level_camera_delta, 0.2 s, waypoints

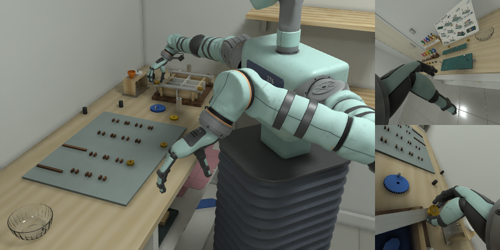R -134 740 1800, -2 100 -5, -91 -4 -40, 30, tips 12 18 105, 20 61 105, 5 61 105. L 3 466 639, 0 100 0, 91 0 42, 81, tips 13 10 103, 18 -89 104, 3 -90 105. Base. Camera 828, 1 48 88, 100 -2 0

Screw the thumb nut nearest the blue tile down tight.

R499501501500510500478t500505500i499494500m500495500 L501500500500500500500 B500500500
